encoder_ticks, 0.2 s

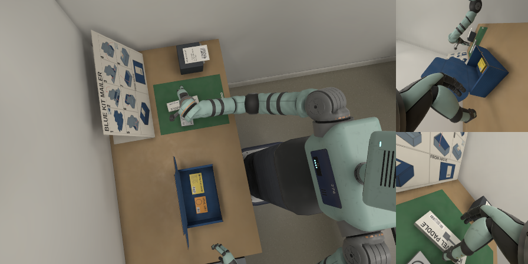R joints 33 22 5 85 35 -140 127, 505 -425 63, -1 0 -100, 8 -100 0, 71, tips 13 -2 105, 17 81 106, 3 81 106. L joints 17 33 4 113 97 -88 -33, 474 224 143, 47 -16 -87, -23 93 -29, 40, tips 13 -13 105, 18 -65 105, 3 -66 105. Torso joints 313. Base. Camera 516 -93 1209, -5 -15 -99, -98 18 2
2423,2297,2102,3012,2451,451,3498,71,13,-2,105,17,81,106,3,81,106,2247,2421,2094,3331,3151,1045,1668,40,13,-13,105,18,-65,105,3,-66,105,313,0,0,2048

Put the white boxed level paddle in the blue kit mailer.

2402,2318,2058,2981,2448,519,3508,62,13,3,105,17,78,106,3,77,106,2247,2422,2094,3331,3151,1045,1669,40,13,-13,104,18,-65,105,3,-65,105,313,0,0,2048
